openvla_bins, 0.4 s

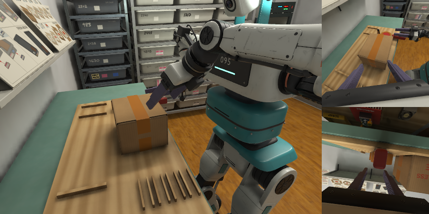R -67 -73 1011, -96 22 -18, 26 42 -87, 60. L 6 -24 580, -43 45 78, 73 -33 59, 90. Base. Camera 488, -3 -89 -45

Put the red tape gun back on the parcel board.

128 121 124 128 128 128 119 128 128 128 128 128 128 181 128 128 128
